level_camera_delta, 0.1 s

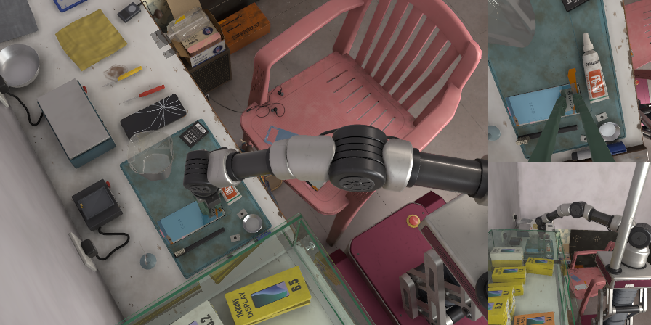R -116 1507 443, 0 100 1, 87 0 49, 14. Camera 2442, -2 94 35, 100 2 0

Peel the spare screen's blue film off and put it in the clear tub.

R500513498500500499500
